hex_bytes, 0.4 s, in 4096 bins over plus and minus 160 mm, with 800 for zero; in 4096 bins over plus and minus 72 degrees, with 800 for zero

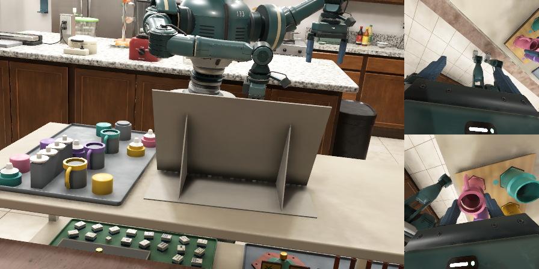R 196 366 1433, 1 99 16, -15 16 -98, 57. L 430 184 1576, 0 100 0, -96 0 -29, 110. Base. Camera 494, 2 29 96, 100 -8 0

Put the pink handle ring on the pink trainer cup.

80A7FD850799802801934800800800800800800000800800800
